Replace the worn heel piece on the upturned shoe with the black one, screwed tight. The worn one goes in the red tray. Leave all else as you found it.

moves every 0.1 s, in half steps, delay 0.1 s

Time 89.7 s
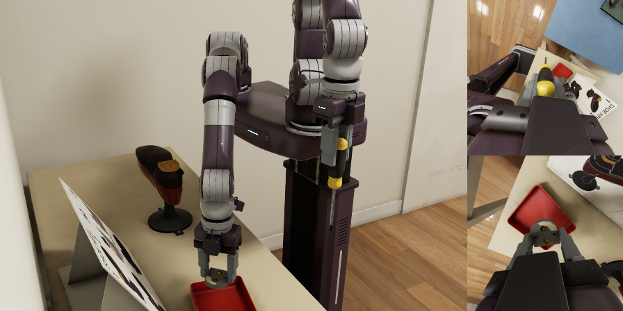C523 R490671478500600501405499532055e492569530 L548595469500600500424500435029e545494524

R500522502
hold
R500500502
hold
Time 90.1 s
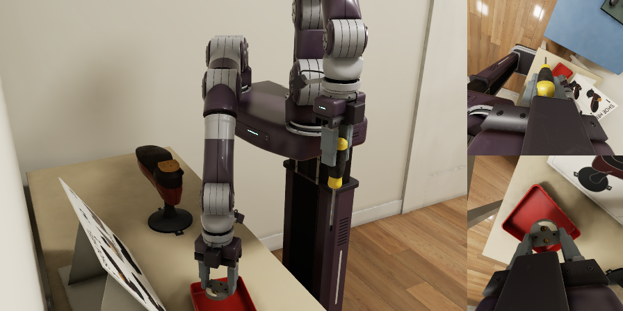C523 R490678478500600500405500532055e492575530 L548595469500600500424500435029e545494524

hold
R505512510500500498500
R509530518
R511552521
R509564516
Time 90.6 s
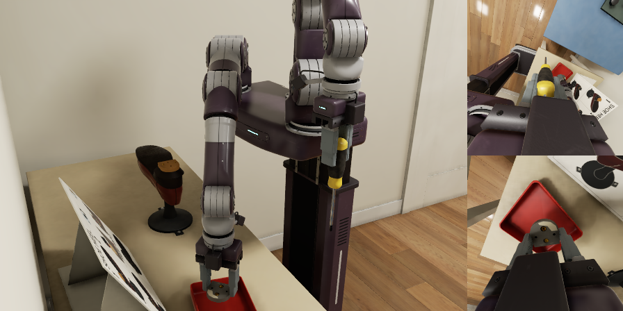C523 R491681480500600500405500532055e492577530 L548595469500600500424500435029e545494524

R505554510
R502536506
R500518504
R500508502
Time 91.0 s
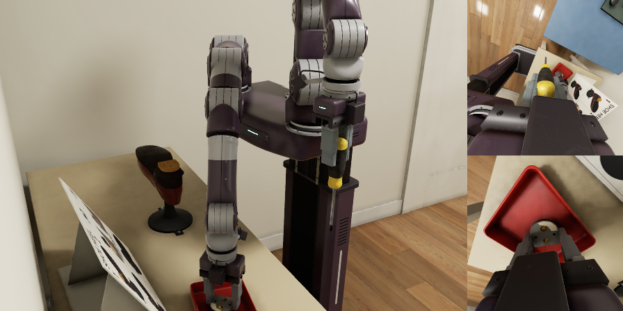C523 R492693482500600500405500532055e493587532 L548595469500600500424500435029e545494524

hold
hold
hold
R500504502500500500510
R500504502500500500509
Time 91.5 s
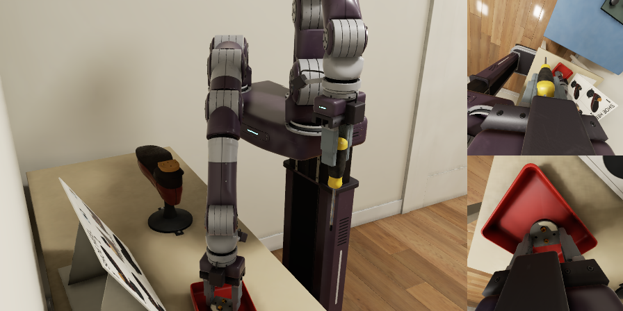C523 R492693482500600500405500532055e493588532 L548595469500600500424500435029e545494524

hold
hold
R498492504
R500478504
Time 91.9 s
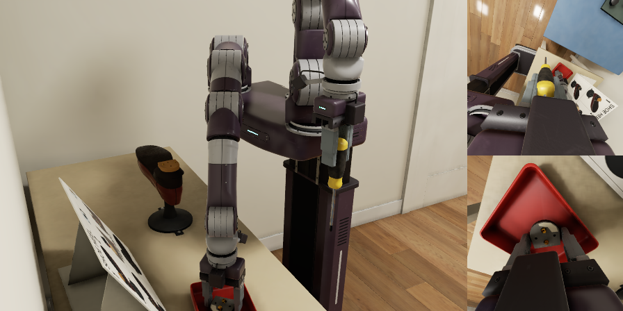C523 R492694481500600500405500532064e493589532 L548595469500600500424500435029e545494524

R500458502
R500440502
R500414500500500500512
R500390502500502500500
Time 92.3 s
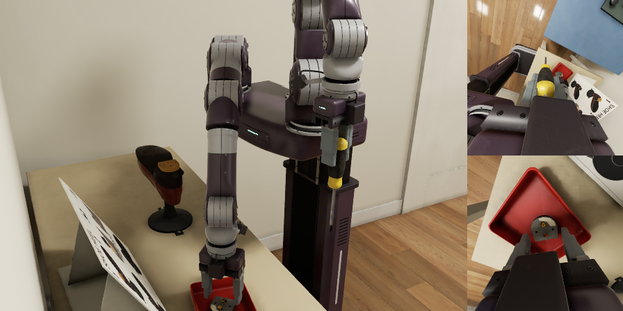C523 R492686482500600500405501532064e493579531 L548595469500600500424500435029e545494524

R498376506
R495372512502502500500
R491374522502504500500
R482378533
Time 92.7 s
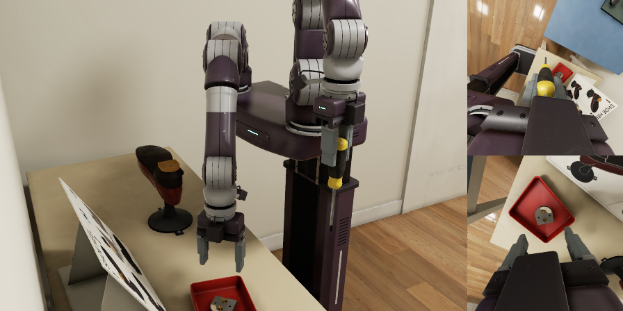C523 R491661482500600499406501533076e492555533 L548595469500600500424500435029e545494524

R473386551502504500500
R464400570504504500500
R455420588504504500500
R449440599504504500500
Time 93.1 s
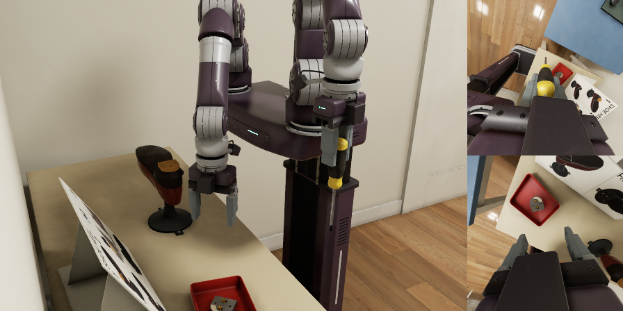C523 R486638492500600498407501536076e490532543 L548595469500600500424500435029e545494524

R444458609502504500500 L500498502
R442476613502504500500
R440488615504506500500
R440496617504506500500
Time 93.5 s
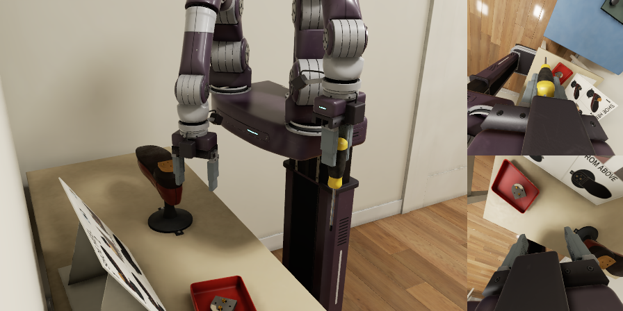C523 R475628514500600498408501538076e483517557 L548595469500600500424500435029e545494523

R440500617502504500500
R440500617502504500500
R442500617502506500500
R444500615502508502500
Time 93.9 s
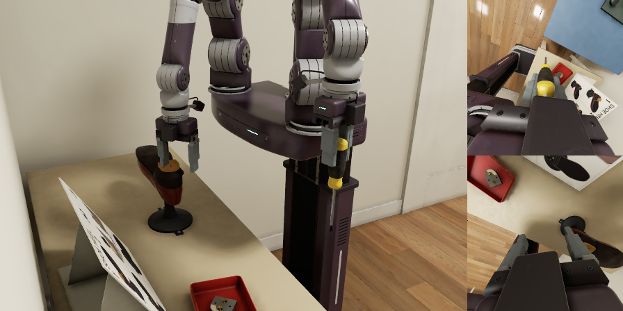C523 R462628539501600499409502542076e476510570 L548595469500600500424500435029e545494523

R444500619502512502500
R446500619504516502500
R450502620504522500500
R452502620502526500500
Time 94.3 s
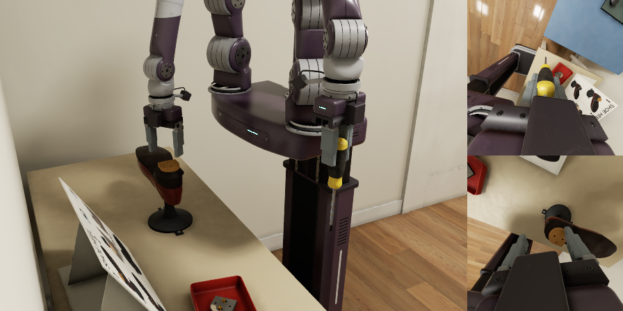C523 R450628563501600498413501549076e469507583 L548595469500600500424500435029e545494523

R452500620502530502500
R454500622504534502500
R458502622504534500500
R458502622504532500500
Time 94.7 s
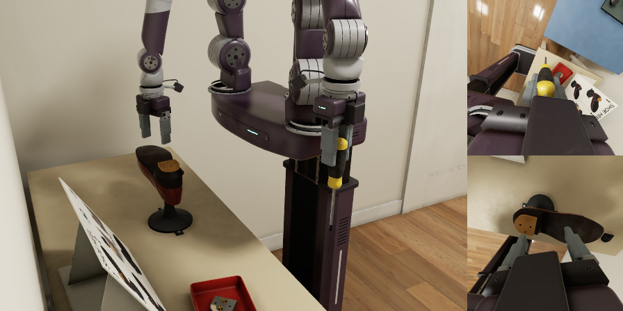C523 R439629588501600498426502567076e462507598 L548595469500600500424500435029e545494523

R460502622504530500500
R462500624504528502500
R463502626504522500500
R463502624506514500500
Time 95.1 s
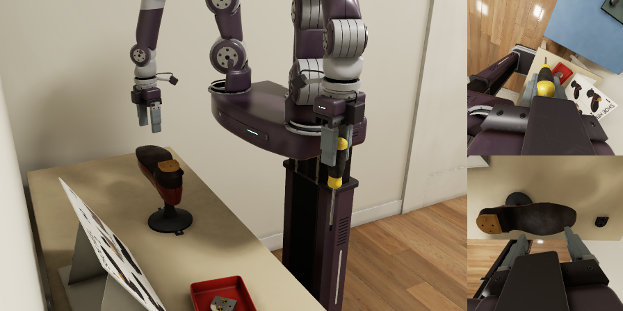C523 R431629614501600497442502582076e457508613 L548595469500600500424500435029e545494523

R463502624504510500500
R465502624504508500500
R465506624504506500500
R465514624504504500500
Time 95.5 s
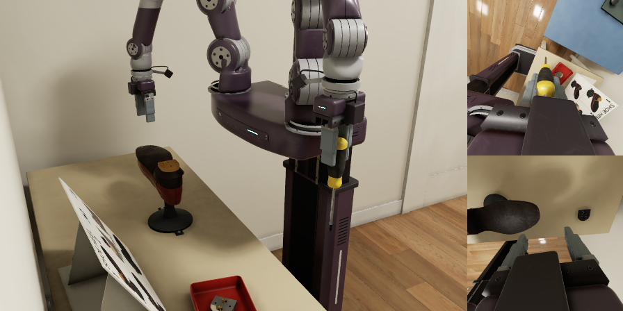C523 R423630640501600498449502586076e453512627 L548595469500600500424500435029e545494523

R466528620504504500500
R466544616504504502500
R471564603502504502500
R475582589502504500500
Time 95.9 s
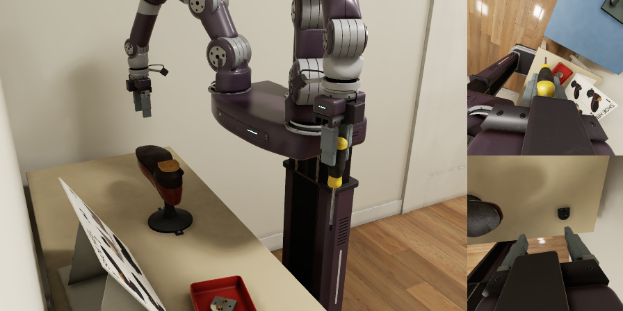C523 R416636666501600499452501588076e448522643 L548595469500600500424500435029e545494523

R482600571504504500500
R487612551504504502500
R492622532504504502500
R497626518
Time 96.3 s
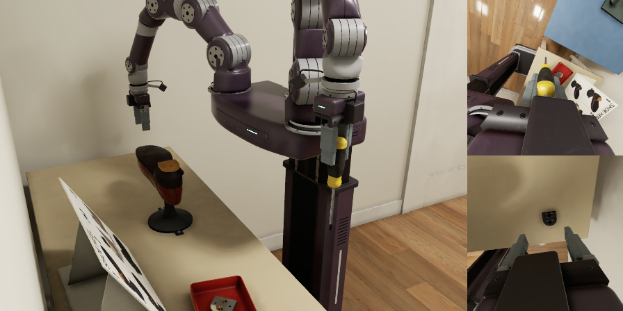C523 R412653680501600498454502589076e442543655 L548595469500600500424500435029e545494523

R500612508502502502500
R500590500502502502500
R500562498
R502538498
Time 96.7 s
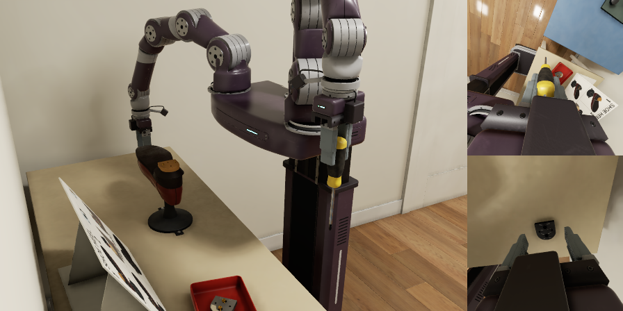C523 R411680684501600499456502590076e438564659 L548595469500600500424500435029e545494523

R502518498
hold
hold
hold
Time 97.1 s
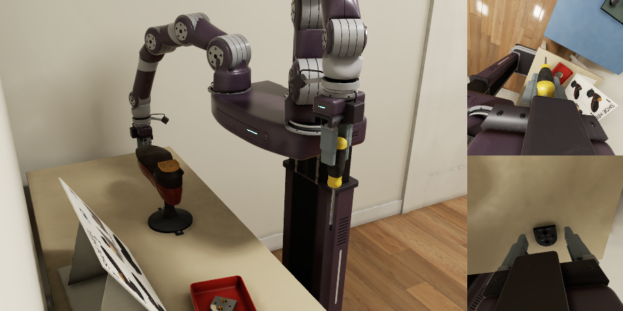C523 R411685684500600499456501590076e438569659 L548595469500600500424500435029e545494523

R500498500500502500500
R504500500500502500492
R520510505
R534522510
R534534510
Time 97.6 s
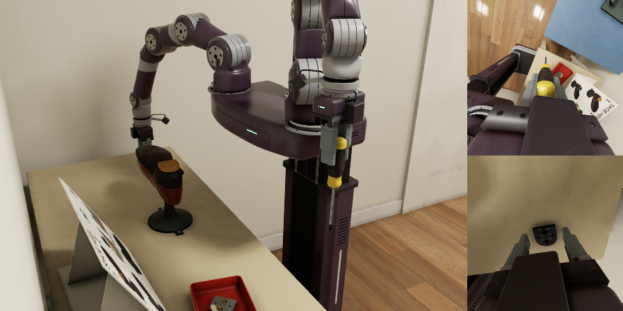C523 R412686684500600500457501590068e439570660 L548595469500600500424500435029e545494523

R522538507
R508526502
R502514498
hold
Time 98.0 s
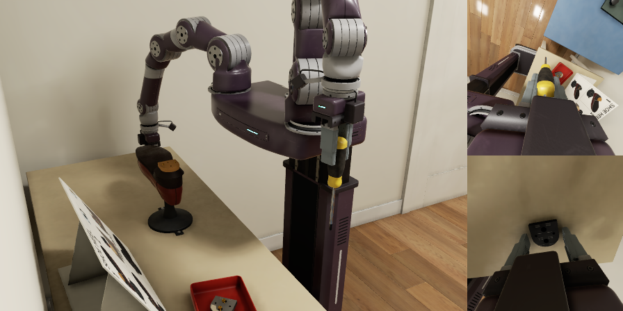C523 R417693686500600499457501590068e441576662 L548595469500600500424500435029e545494523

R502500498
hold
R502498500500500500460
R500498500500500500460
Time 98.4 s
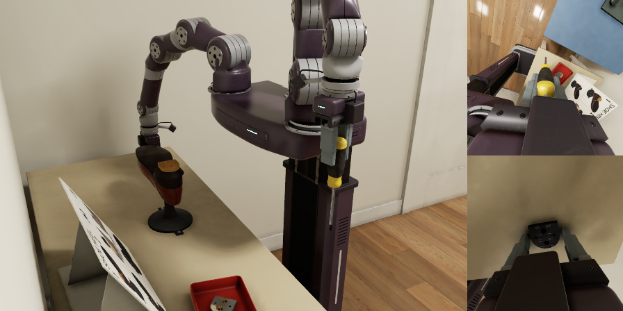C523 R417694686500600499457501590068e441577662 L548595469500600500424500435029e545494523

R500498498502500500460
R500498498502500500490
R500498498500500500490
R500500498500500500490
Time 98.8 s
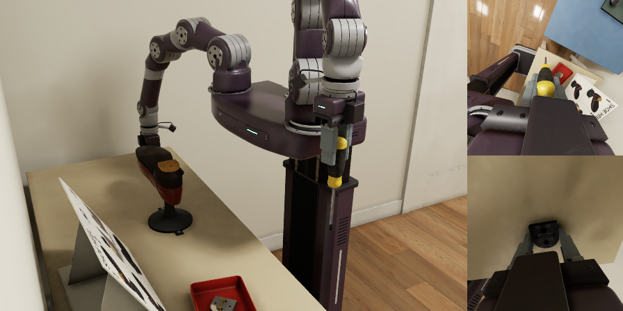C523 R417694686500600500457500590053e441577662 L548595469500600500424500435029e545494523

hold
hold
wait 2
R502488500
R502470498
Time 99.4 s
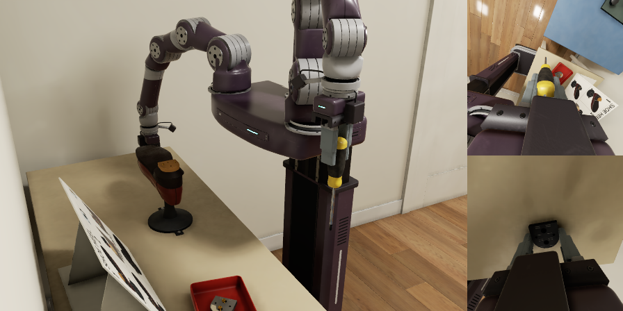C523 R417694686500600500457500590053e441577662 L548595469500600500424500435029e545494523

R500428494
R501394486500502500500
R504380468498518500500
R504386452498536498500
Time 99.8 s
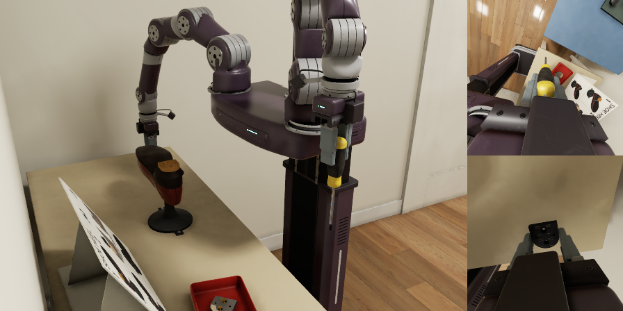C523 R417678684499600501459499591053e441563661 L548595469500600500424500435029e545494523

R505402440498562498500
R506420432498582498500
R506438424498592498500
R508448418498594498500
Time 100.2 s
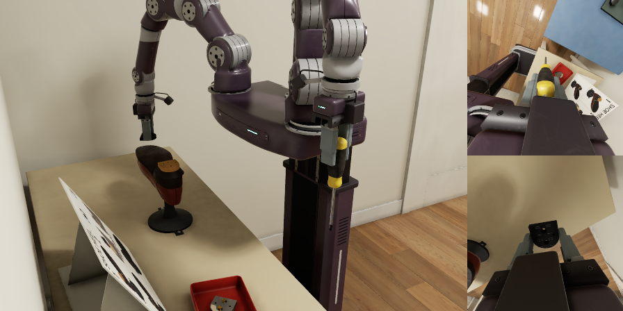C523 R418658671500600501508499600053e443541652 L548595469500600500424500435029e545494523

R511454412498594500500
R513454405500594500500
R521452395500588498500
R526452387498580500500
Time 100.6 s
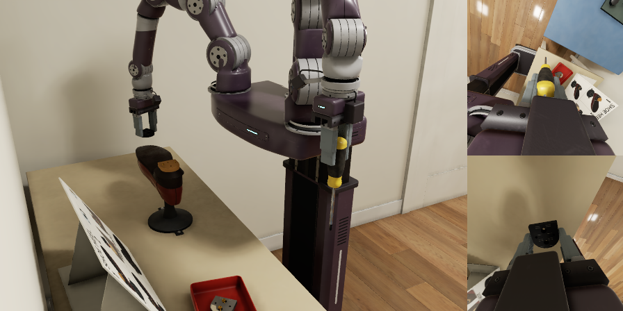C523 R420648652500600501569499572053e444529640 L548595469500600500424500435029e545494523

R532452386498566500500e516444429 Le500502500
R536452388498550500500e524448427
R540456390498532500500e534454426
R544458390498520498500e542458426
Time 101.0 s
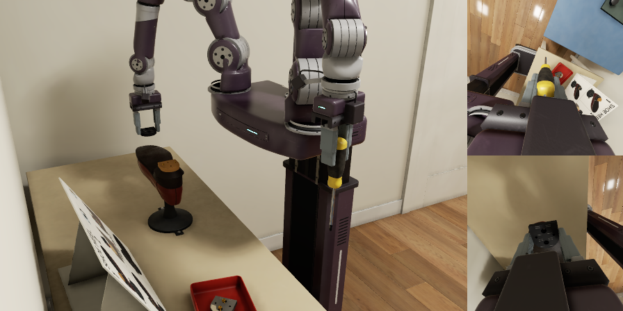C523 R427638628499600501593500536053e448517623 L548595469500600500424500435029e545494524

R546458390498510498500e544458428
R550460390
R550464390496494500500
R550472394496484500500
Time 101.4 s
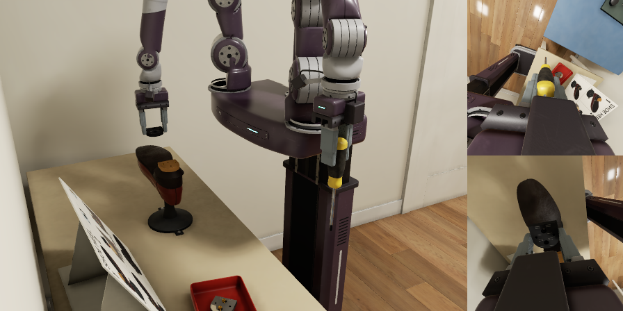C523 R437630604500600502595500531053e458508607 L548595469500600500424500435029e545494523

R541486414496480498500
R529500437496482498500
R516508463496488498500
R507510484498494498500
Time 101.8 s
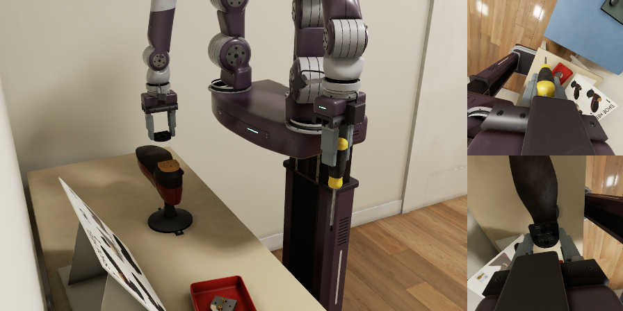C523 R445628588499600501590500543053e465505597 L548595469500600500424500435029e545494523

R502506494
hold
hold
hold
hold
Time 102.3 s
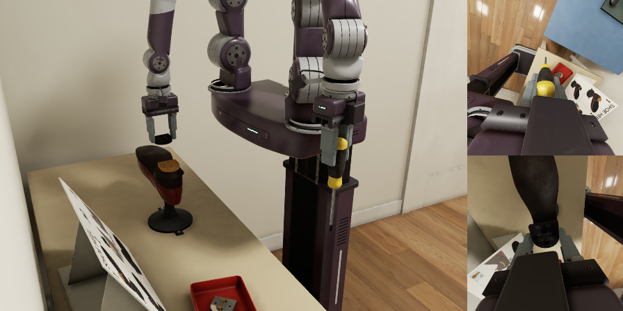C523 R445629586500600500590500544053e464506595 L548595469500600500424500435029e545494523

hold
R500500500
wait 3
R509506484500512500500
R518512469500522500500
R522520457500508500500
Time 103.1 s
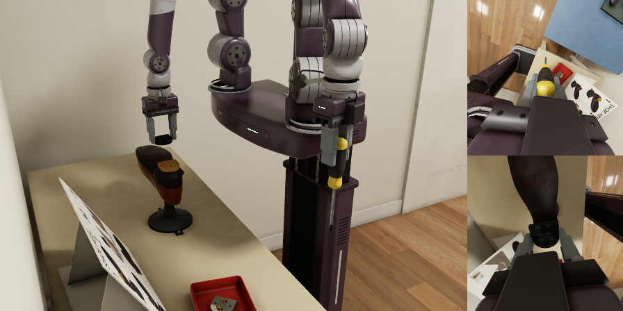C523 R446630585500600500591500541053e464506594 L548595469500600500424500435029e545494523

R522526453498490500500
R518528465498486500500
R511526481498490500500
R505520490
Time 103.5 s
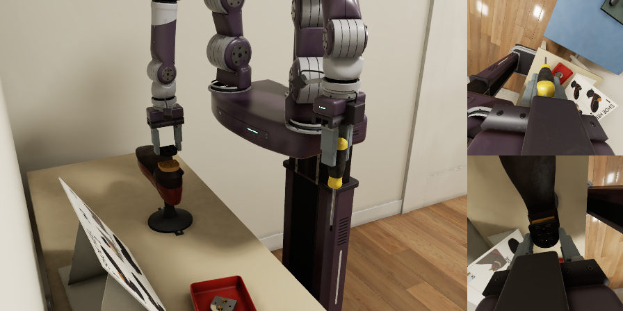C523 R450635576500600500591500541053e463510585 L548595469500600500424500435029e545494523

R502514498
R502508500
R502508500
R500508502e502510500
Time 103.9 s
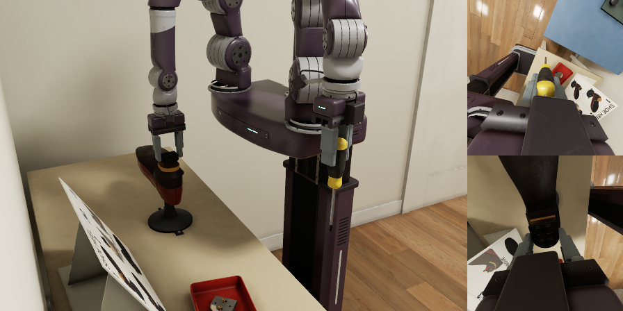C523 R451639575500600500590500543053e461513583 L548595469500600500424500435029e545494523

R500508502e502510500
R500506502e502508500
R500506502e504508500 Le500496496
R500510502e502510500
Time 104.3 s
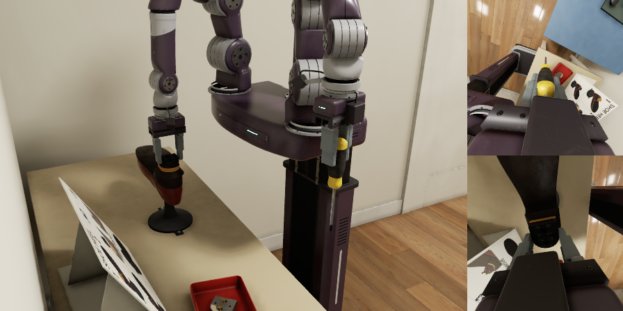C523 R451640575500600500590500543053e461515583 L548595469500600500424500435029e545495524

R500510500e500510498
Re502506500 Le500504504
hold
hold
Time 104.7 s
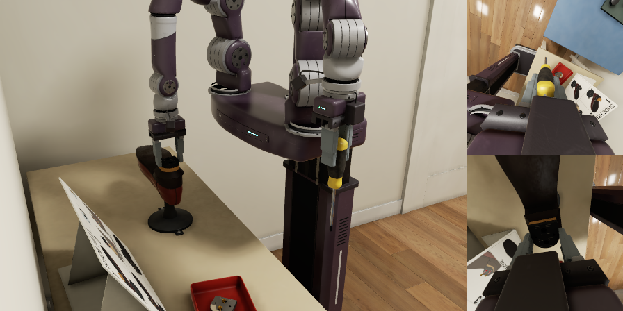C523 R451642575500600500590500543054e461517583 L548595469500600500424500435029e545495524

hold
R500502502
R500504502
hold
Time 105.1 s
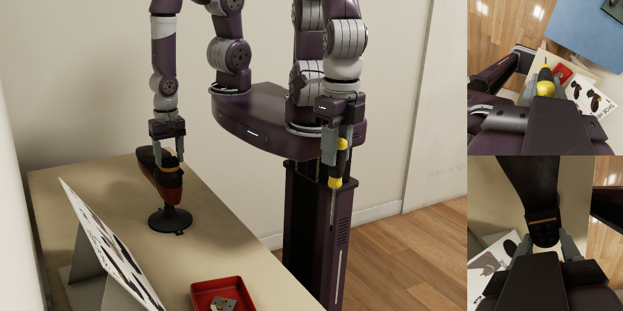C523 R451642575500600500590500543055e461517583 L548595469500600500424500435029e545495524

hold
hold
R500504502502500500511
hold
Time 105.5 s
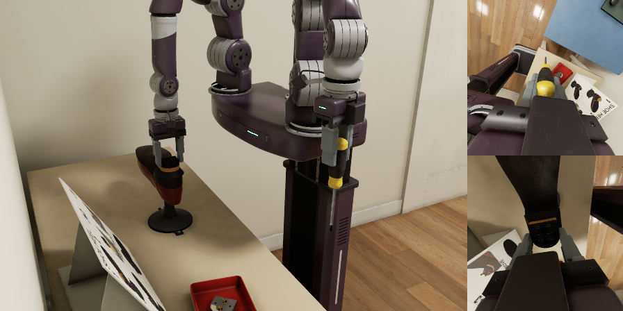C523 R451643575500600500590501543055e461517583 L548595469500600500424500435029e545495524

hold
hold
R502492500
R502482500
